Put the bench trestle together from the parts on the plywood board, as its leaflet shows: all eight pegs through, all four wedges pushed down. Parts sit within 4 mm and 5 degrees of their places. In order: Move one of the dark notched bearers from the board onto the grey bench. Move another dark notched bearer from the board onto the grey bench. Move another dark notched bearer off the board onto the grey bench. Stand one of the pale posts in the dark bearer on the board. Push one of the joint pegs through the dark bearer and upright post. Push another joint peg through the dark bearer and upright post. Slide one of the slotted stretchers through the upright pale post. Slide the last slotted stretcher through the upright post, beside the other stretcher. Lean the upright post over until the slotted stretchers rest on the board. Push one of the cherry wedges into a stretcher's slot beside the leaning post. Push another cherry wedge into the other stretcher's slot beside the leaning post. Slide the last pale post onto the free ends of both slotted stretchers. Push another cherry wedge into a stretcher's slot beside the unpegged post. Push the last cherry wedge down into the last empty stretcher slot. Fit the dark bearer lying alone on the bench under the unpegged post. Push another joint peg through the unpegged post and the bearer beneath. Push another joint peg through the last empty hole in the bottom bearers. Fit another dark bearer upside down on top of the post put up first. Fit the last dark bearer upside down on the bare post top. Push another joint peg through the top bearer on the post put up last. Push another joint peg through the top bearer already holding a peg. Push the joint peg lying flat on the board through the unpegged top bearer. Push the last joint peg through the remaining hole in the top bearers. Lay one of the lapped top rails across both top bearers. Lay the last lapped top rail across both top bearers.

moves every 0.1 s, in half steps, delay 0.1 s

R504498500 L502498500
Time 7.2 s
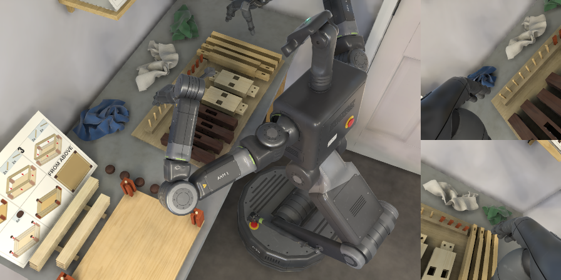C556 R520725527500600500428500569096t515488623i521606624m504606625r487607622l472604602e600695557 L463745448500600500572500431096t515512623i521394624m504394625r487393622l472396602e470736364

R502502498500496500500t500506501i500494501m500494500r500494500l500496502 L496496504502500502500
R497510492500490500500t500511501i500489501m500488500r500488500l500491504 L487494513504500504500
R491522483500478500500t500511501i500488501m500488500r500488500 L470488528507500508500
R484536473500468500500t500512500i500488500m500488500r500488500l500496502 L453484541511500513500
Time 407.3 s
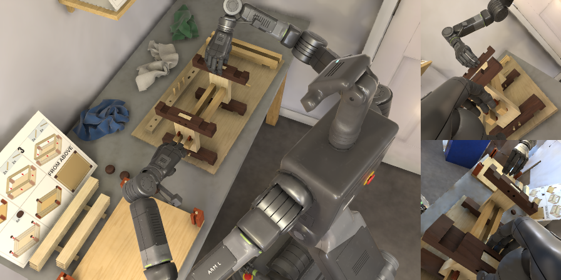C556 R503749498499600501454500411034t515521624i520571626m504571626r488570621l472566610e579727497 L465758403509590544451542424041t515481625i521426626m505425626r487425621l473423610e472741295

Rt500495500i500506500m500505500r500506500l500507500
Rt500494500i500506500m500506500r500506500l500512500
Rt500496500l500511500
Rt500499500r499502500
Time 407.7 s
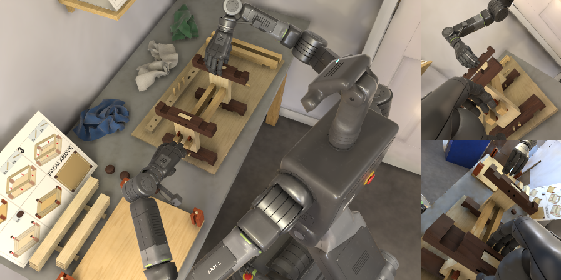C556 R503749498499600501454500411045t515516624i521577626m504577626r488577621l472576610e579727497 L465758403509590544451542424041t515481625i521426626m505425626r487425621l473423610e472741295

hold
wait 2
R502496500
R502492500
R502480500500498500500
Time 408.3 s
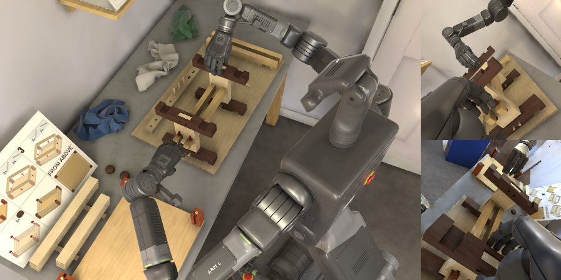C556 R503749498499600501454500411047t515516624i521577626m504578626r487578621l472580610e579727497 L465758403509590544451542424041t515481625i521426626m505425626r487425621l473423610e472741295

R504468500
R504456500
R502452500
R502458500e494472500
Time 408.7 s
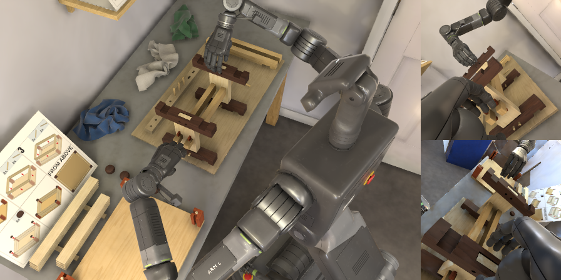C556 R503742498499600501454500411047t515516624i521577626m504578626r487578621l472580610e577723497 L465758403509590544451542424041t515481625i521426626m505425626r487425621l473423610e472741295

R502470500
R504484500
hold
hold
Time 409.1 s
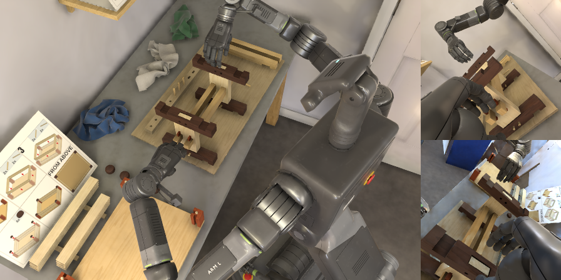C556 R503737498499600501454500411047t515516624i521578626m504578626r487578621l472580610e577720497 L465758403509590544451542424041t515481625i521426626m505425626r487425621l473423610e472741295

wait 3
R502500500
hold
hold
R504498500
hold
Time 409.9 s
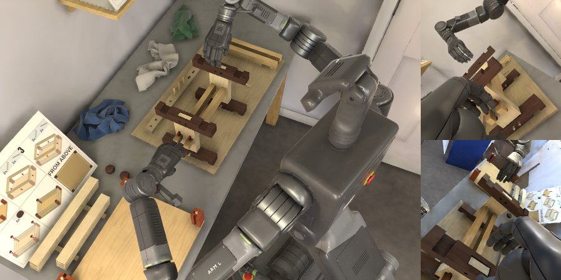C556 R503738498499600501454500411047t515516624i521578626m504578626r487578621l472580610e576720497 L465758403509590544451542424041t515481625i521426626m505425626r487425621l473423610e472741295

hold
B500499503
B500496510
B499492522
B499488534
B499484546
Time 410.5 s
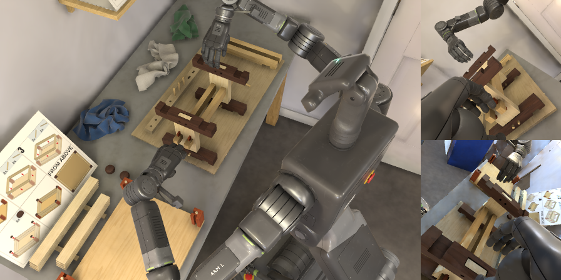C556 R499738496499600501458500409047t515516624i521578626m504578626r487578621l472580610e572720499 L466758400507590544454542422041t515481625i521426626m505425626r487425621l473423610e479741291

B499480556
B499477564
B499474571
B499473576
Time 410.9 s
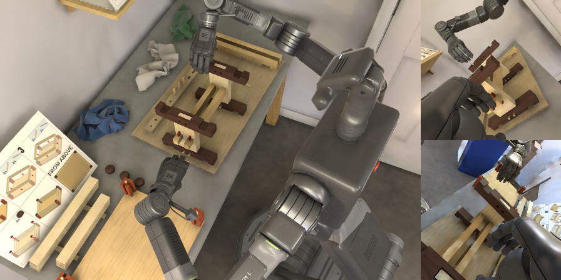C556 R489738489499600501472500404047t515516624i521578626m504578626r487578621l472580610e562720502 L469758389501590545466542416041t515481625i521426626m505425626r487425621l473423610e495741284

B499472579
B499471581
B499471581
B499472580
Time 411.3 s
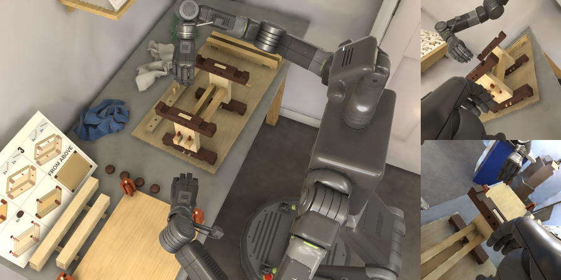C556 R472738473499600500497500400047t515516624i521578626m504578626r487578621l472580610e537720504 L479758372489589543488542410041t515481625i521426626m505425626r487425621l473423610e535741276

B499473575
B499475568
B499478562
B499482552
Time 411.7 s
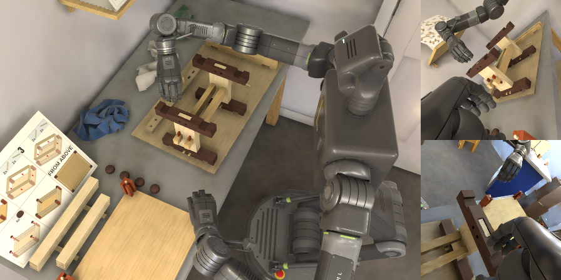C556 R462738458499600500518500402047t515516624i521578626m504578626r487578621l472580610e519720501 L490758360480590540507542410041t515481625i521426626m505425626r487425621l473423610e564741278

B499485543
B499489532
B499493520
hold
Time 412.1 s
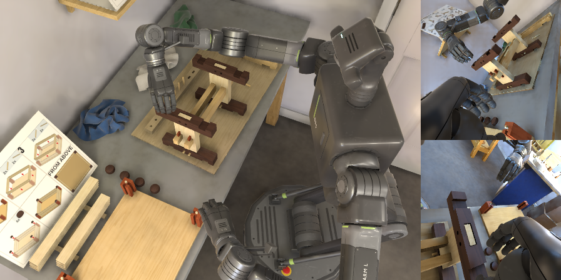C556 R458738448499600500529500404047t515516624i521578626m504578626r487578621l472580610e511720498 L497758354476590538518542411041t515481625i521426626m505425626r487425621l473423610e578741280

hold
hold
hold
hold
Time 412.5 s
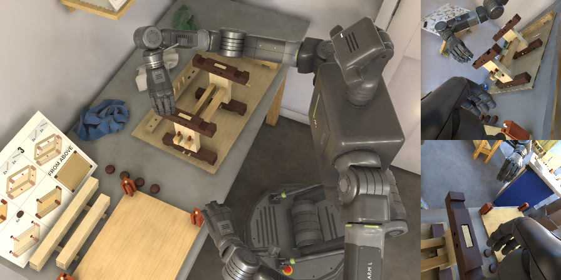C556 R458738447499600500530500405047t515516624i521578626m504578626r487578621l472580610e511720498 L497758353476590537518542411041t515481625i521426626m505425626r487425621l473423610e578741280

hold
Rt500499500i500502500m500498499
Rt500493501i499509501m500487493r500493498l500498500
Rt500483501i497519500m501471476r501474485l503481496
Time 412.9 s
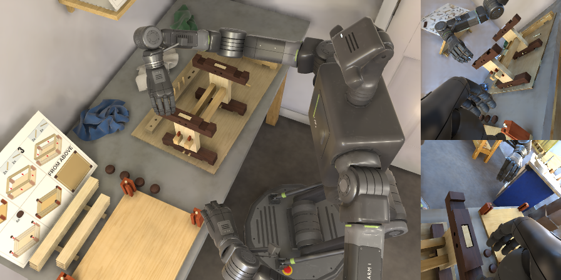C556 R458738447499600500530500405047t515515624i521579626m504576625r487578621l472580610e511720498 L497758353476590537518542411041t515481625i521426626m505425626r487425621l473423610e578741280

Rt500479499i495522498m502472462r502465466l506462479
Rt500480497i496516497m501483461r503473454l506465461
Rt500487498i497509498m500496477r501490464l501481458
Ri499504499m501499490r501499481
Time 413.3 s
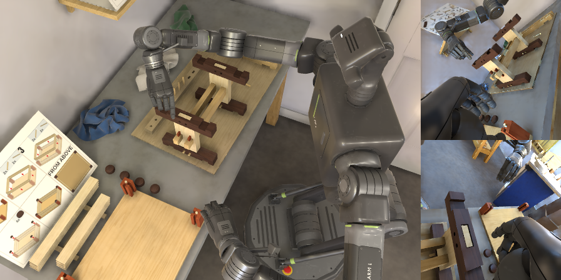C556 R458738447499600500530500405064t515494624i516602625m506545586r489541586l477542587e511720498 L497758353476590537518542411041t515481625i521426626m505425626r487425621l473423610e578741280

Rm500499496r500500494l501500492
Rr500500498l501500498
Rt500503501r500500499l501501498
R498492498498498504500t500511502i500494502r500500499
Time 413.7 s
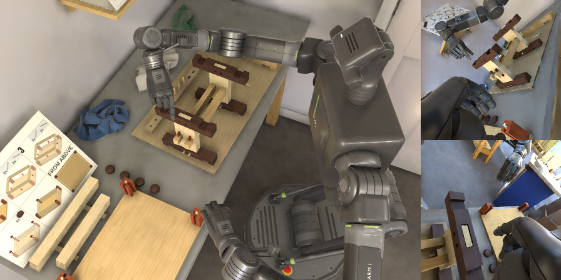C556 R458738447499600500530500405072t515488623i515606624m506544575r490540567l479538561e511720498 L497758353476590537518542411041t515481625i521426626m505425626r487425621l473423610e578741280

R489484493497496510500t500516502i500489502
R477470482491490521500t500513500i500488501
R462456471486486531500t500509500i500489500
R449442461481482541500t500509499i500490499
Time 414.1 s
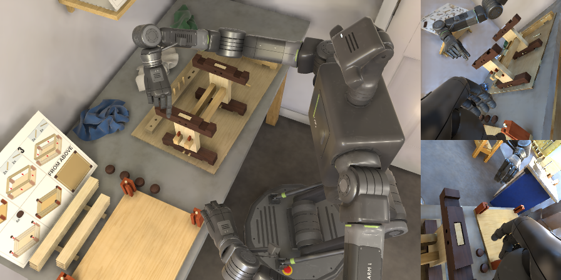C556 R453733444487599494535499406048t515505625i515591626m506544575r490540566l479539560e510717496 L497758353476590537518542411041t515481625i521426626m505425626r487425621l473423610e578741280

R439434454479478550500t500513500i500489500
R435430452478476554500t500512500i500488500
R435430456478478554500t500511500i500488500
R446438478479480548500t500509500i500488500
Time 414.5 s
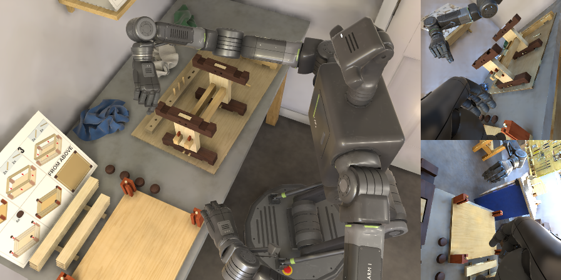C556 R439720433457587476549500413026t515519625i515576625m506544575r490540566l479539560e508711488 L497758353476590537518542411041t515481625i521426626m505425626r487425621l473423610e578741280

R462450505481482543500t500508500i500488500
R483476541484486533500t500508500i500495500
R505508572490492523500t500503500i500495500
R520542593493496513500e528558582
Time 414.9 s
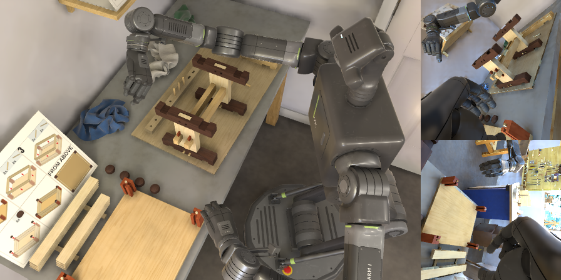C556 R433714438442572462557504418012t515528625i515567626m506543575r490540566l479539560e509713493 L497758353476590537518542411041t515481625i521426626m505425626r487425621l473423610e578741280

R529570598496500506500t501506498i501491498m500500498r500500499l500500499e538568590
R531588598498502500500t500502500i499499500m500500499
R530594594498502500500i499501500
R530596594498502498500m500500501
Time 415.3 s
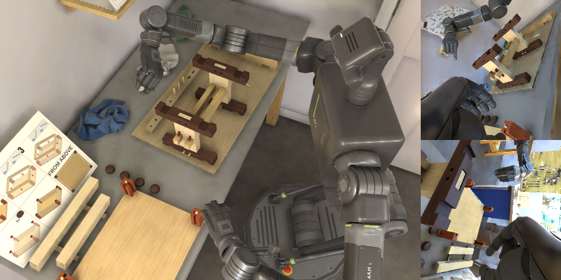C556 R438730457439570462556504418008t515530624i515563625m506543573r490540565l479539559e517727509 L497758354476590537518542411041t515481625i521426626m505425626r487425621l473423610e578741280

R532596594498504500500r500500501
R533596596498504500500
R533594596498504500500
R530594594
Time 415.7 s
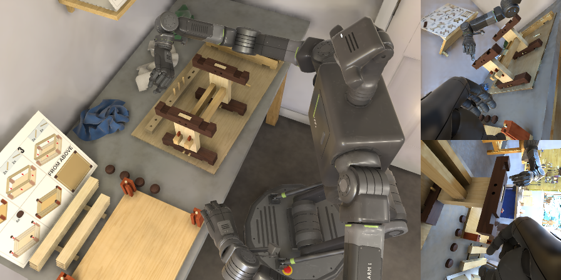C556 R444749476438569462554502416009t515529625i515564625m506544574r490540566l479539559e529738520 L497758354476590537518542411041t515481625i521426626m505425626r487425621l473423610e578741280

R530596592498502498500
R530596592498502498500e550524533
R530596594498504500500
R528590590
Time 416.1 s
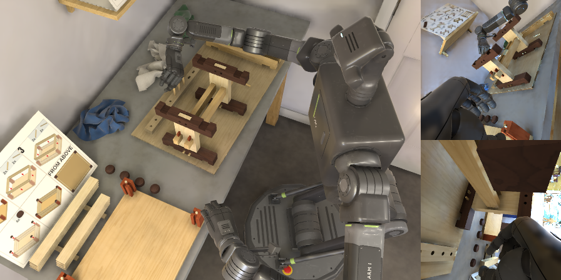C556 R450768494438568462553501415009t515529625i515564625m506544574r490540566l479539559e539744527 L497758354476590537518542411041t515481625i521426626m505425626r487425621l473423610e578741280

R528582580498504500500
R522564563
R515546545
R508524526
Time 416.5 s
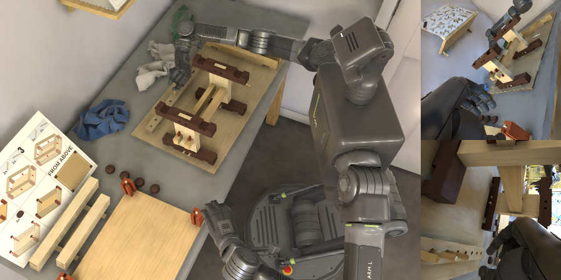C556 R454781508437568462551500414009t515529625i515564625m506544574r490540566l479539559e543747528 L497758354476590537518542411041t515481625i521426626m505425626r487425621l473423610e578741280

hold
hold
hold
hold
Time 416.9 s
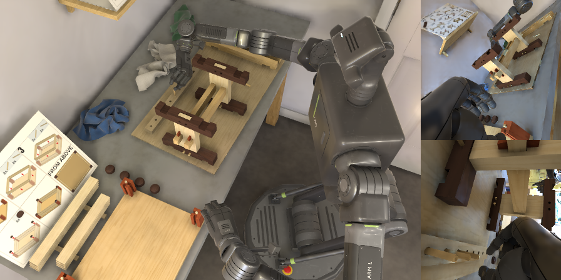C556 R454783509437568462551500414009t515529625i515564625m506544574r490540566l479539559e543747528 L497758354476590537518542411041t515481625i521426626m505425626r487425621l473423610e578741280

hold
R500498498
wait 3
R500502500
R500510500
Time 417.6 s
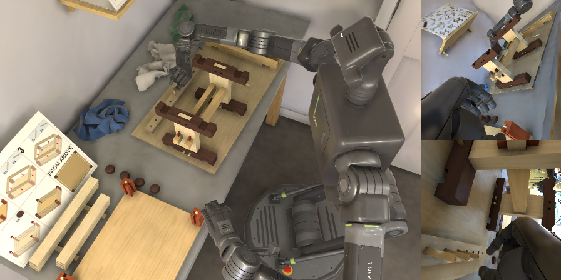C556 R454783508437568462551500414009t515529625i515564625m506544574r490540566l479539559e543747528 L497758354476590537518542411041t515481625i521426626m505425626r487425621l473423610e578741280

R502520498
R502526498
R502522498
R500514500
